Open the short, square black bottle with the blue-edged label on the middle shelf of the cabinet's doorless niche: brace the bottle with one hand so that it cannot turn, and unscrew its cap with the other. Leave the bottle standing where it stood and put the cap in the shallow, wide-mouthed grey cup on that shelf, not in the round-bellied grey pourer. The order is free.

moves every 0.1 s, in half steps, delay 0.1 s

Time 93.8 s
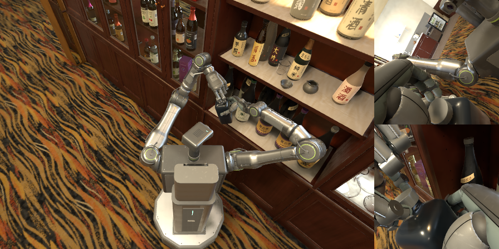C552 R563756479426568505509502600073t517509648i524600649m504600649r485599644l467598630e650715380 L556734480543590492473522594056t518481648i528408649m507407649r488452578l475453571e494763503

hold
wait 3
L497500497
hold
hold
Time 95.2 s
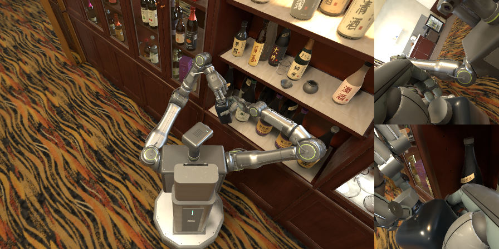C552 R563756479426568505509502600073t517509648i524600649m504600649r485599644l467598630e650715380 L555735480543590492473521594050t518478648i528409649m507411649r488452578l475453571e494764503

Lt500489500i500511500
Lt500500499i500507500m500506500
Lt500495498i500503499m500503498
Lt502476493i499510496m500511495r500500498l500500498
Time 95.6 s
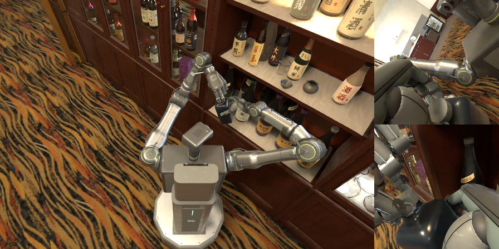C552 R563756479426568505509502600073t517509648i524600649m504600649r485600644l467598630e650715380 L555735480543590492473521594038t518474649i528418650m507418650r488452578l475453571e494764503

Rl500497501 Lt504459486i498517494m499517492r500500496l501500497
Lt505453481i497522493m499521491
Lt505455482r500500497l501499497
L497496497493486501500r500500497l501499497
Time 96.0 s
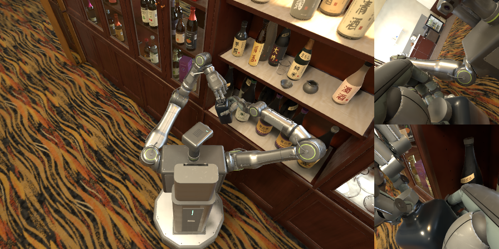C552 R563755479427568505509502600073t517509648i524600649m504600649r485599644l467598630e650715380 L556735481543590492473521594034t518470648i529418649m507419649r488452575l475453568e494764503

L497496497484466503500i497523493m500522491r500500497
L497496497473440505500i497522493r500499497l500500497
L495496497463422506500t505458484i497521494m499520492r500499497
L495496497457412506500t505460485i497520494r500499497l500500497
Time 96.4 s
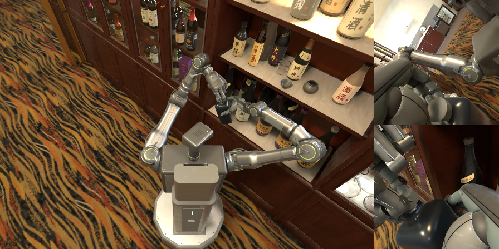C552 R563756479427568505509502600073t517509648i524600649m504600649r485599644l467598630e650715380 L556735481542591493451529582034t517470648i529419649m508419649r488451571l475452564e490769506

L496496496456408504500t505462486i497519494m499519493r500499497l500499498
L496496496456408504500t505464487i497518494m500518493l500499498
L496496496456408504500t505465488i497517495m500517494r499499498l500499499
L497496497454410506500t505466489r499499498l500499499
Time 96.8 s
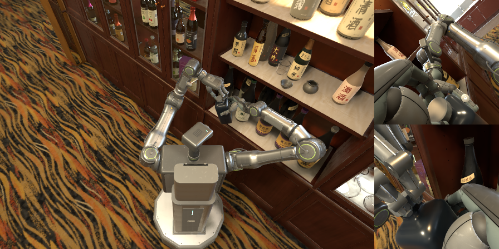C552 R563755479427568505509503600073t517509648i524600649m504600649r485599644l467598630e651715380 L555735481542591493418541541034t517470648i529419649m508419649r489450568l474452562e485774508

L497494497456410507500t506465488r499498499l500499499
L499494496457412506500
L499494496464422505500
L498496494470436502500t505464487i497519494m499518493
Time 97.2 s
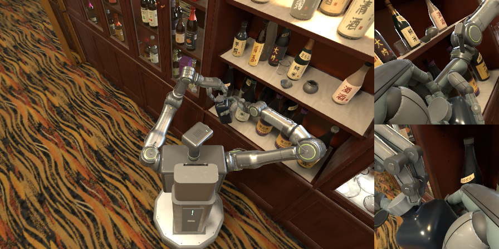C552 R563755479427568505509503600073t517509648i524600649m504600649r485599644l467598630e651715380 L555735481542590492412539474034t518470648i529418649m508418649r488449567l474450560e486771507

L497496497483460502500
Lt506463487m499519493
L497496497
hold
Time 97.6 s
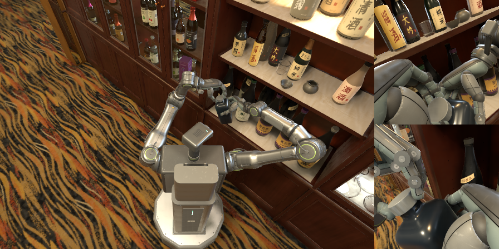C552 R564755479427568505509503600073t517509648i524600649m504600649r485599644l467598630e651715380 L555734481543590492420534451034t518470648i529418649m507419649r488449567l474450560e488769506

hold
Lt503473492i498514496m500513495
L497496497499500499500t501492498i499504499m500504499
Lt500501500i500499500m500499500
hold
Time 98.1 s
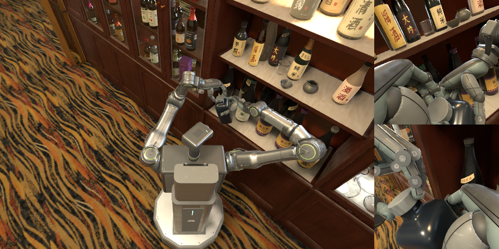C552 R563755479426568505509502600073t517509648i524600649m504600649r485599644l467598630e651715380 L555734481542590492420533451036t518472648i529418649m507419649r488449567l474450560e489768506

Li500499500m500499500
Lt500499500i500499500m500499500
Lt500502500i500496500m500497500
Lt500506500i500493500m500493500r500501502l500501502
Lt501510500i500491500m500491500r500503507l501502506
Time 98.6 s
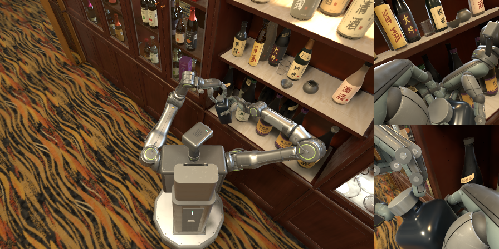C552 R563756479426568505509502600073t517509648i524600649m504600649r485600644l467598630e651715380 L555734481543590492420534450044t518476648i529413649m507414649r488449567l474451561e488769506

Lt500507500i500494500r500502504l500501505
Lt500503500i499498500r500502507l501501503
Lr500501506l501502504
L497498497503504500500t500499500
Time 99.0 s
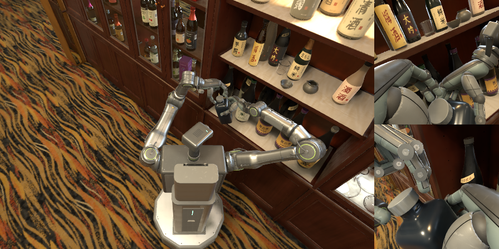C552 R563756479426568505509502600073t517509648i524600649m504600649r485600644l467598630e650715380 L555734481543590492420534450057t518482648i528407649m507407649r488452574l474452566e488769506

L497498497510520499500l501501503
L497498497520540496500r500500501l501500502
L497500497532564493500
L497498497539582492500
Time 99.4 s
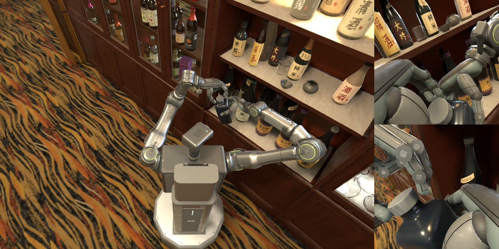C552 R563756479426568505509502600073t517509648i524600649m504600649r485600644l467598630e650715380 L555734480542590492414538466056t518481648i528407649m507407649r488452578l475454570e487770507

L499498499542590493500
L499496499542590490500
L499498499542590490500
L499498499542590490500
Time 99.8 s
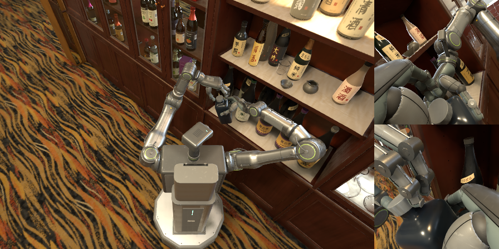C552 R563756479427568505509502600073t517509648i524600649m504600649r485600644l467598630e650715380 L555734481542590493413542524056t518481648i528407649m507407649r488452578l475454570e484773508

L497498497543590491500
L497498497543592491500
L499496496542586493500
L500498497534574494500
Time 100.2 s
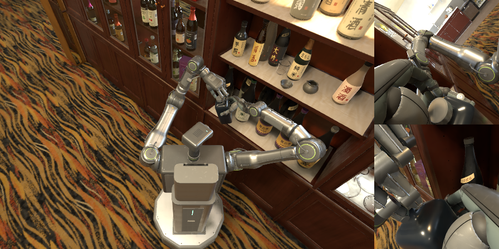C552 R563756479427568505509502600073t517509648i524600649m504600649r485600644l467598630e650715380 L555734481543590493444533576056t518481648i528407649m507407649r488452578l475454570e488770507

L500498497526552496500
L497498497514528498500
hold
hold
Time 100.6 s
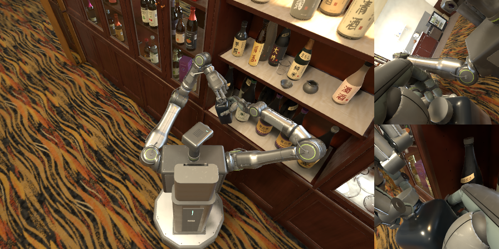C552 R563756479427568505509502600073t517509648i524600649m504600649r485600644l467598630e650715380 L556734481543590492470522593056t518481648i528407649m507407649r488452578l475454570e494764503

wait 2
L499498496499500499500t500496500i500504500m500504500
Lt500493500i500507500m500507500
L499500496497500500500t500490500i500510500m500510500
Lt500489500i500511500m500511500
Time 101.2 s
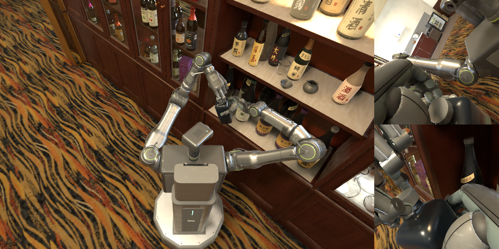C552 R563756479427568505509502600073t517509648i524600649m504600649r485600644l467598630e650715380 L556734481543590492470523593046t518477648i528413649m507412649r488452578l475454570e494764503

Lt500491500i500506500m500506500
Lt500502500i500500499m500505500
Rt504549489i501473496m499485496r501494500l502498500 L497498497t501484496i499510497m500507497r500500499l500499499
Lt503467489i498518495m500515494r500500496l500499497
Lt505454481i497524493m499520490l501500497
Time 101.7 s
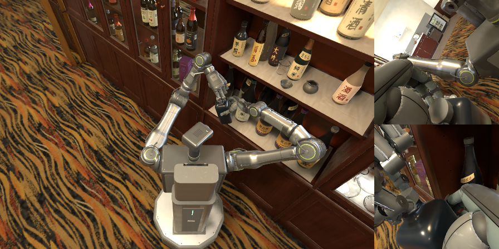C552 R563756479426568505509502600073t517509648i524600649m504600649r485600644l467598630e650715380 L556734480543590491470523592036t518473648i528418649m507420649r488452578l475454570e494764503

Lr500500496l501499497
Lt505455482i497525492m499521491r500500497l501499497
L497496497499498499500i497526492r500500497l501499497
L497496497492482499500t505457482i497525492r500499497l500499497
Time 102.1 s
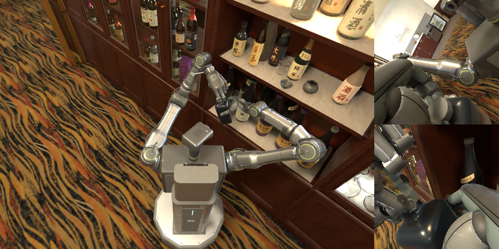C552 R563756479426568505509502600073t517509648i525600649m503600649r485600645l468598630e650715380 L556735481543590491470523592034t518470648i528418649m506420649r488452574l475453566e494764503

Rl500497500 L496498496481462503500t504460485i497523493m500519492r500499497l500499497
L496498496470438505500t504464487i497521494m500517493r500499497
L496496496461420508500t504468489i497518495m500515494r500499497l500499498
L496496496458412507500t504470491i497517496m500514495l500499498
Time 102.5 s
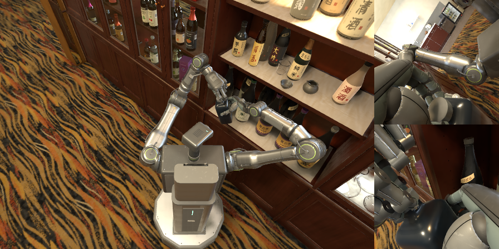C552 R563756479426568505509502600073t517509648i525600649m503600649r485600645l467598630e651715380 L556734481543590492452530582034t517471648i529418649m507420649r488451570l475451562e491768505

L496496496456410507500t504471491i497516496m500513495r500499498
L496496496457412506500t504470491i497517496m500514495r500498498
Rm501485497l500496501 L497496497457412506500
L497496497456410507500t505468490i498518495m500515494
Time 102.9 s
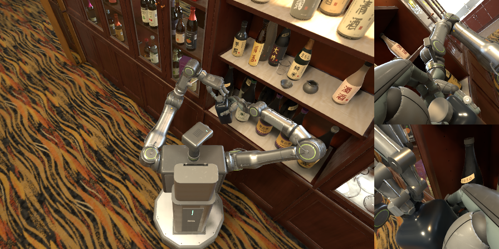C552 R563755479426568505509502600073t517509648i525600649m503600649r485600645l467598630e651716380 L556734481542590492417542536035t517472648i528418650m507420649r488450567l474450561e485774508

L499496496456408507500r499499500
Rl500498500 L498496494458412507500
L498496494464424505500t506468490m499515494
L498496494474444504500
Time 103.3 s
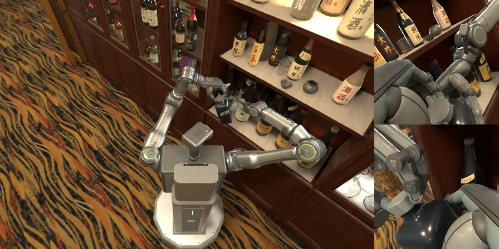C552 R563755479426568505509502600073t517509648i525600649m504600649r485600645l467598630e651716380 L556734481542590491413538470034t517472648i529419650m508420649r488449567l474450560e487771507

hold
L497496497494488502500
hold
hold
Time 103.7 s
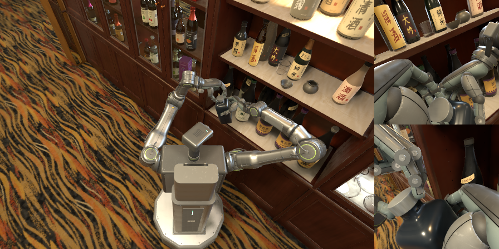C552 R563755479426567505509502600073t517509648i525600649m504600649r485600645l467598630e651716380 L556734481543590491420533451034t517472648i529418650m507420649r488449567l474450560e488769506

hold
L499496496501500499500t503481495i498510497m500508497
Rt506549490l500496501 Lt500498500i500501500m500501500
Lt500501500i500499500m500499500
hold
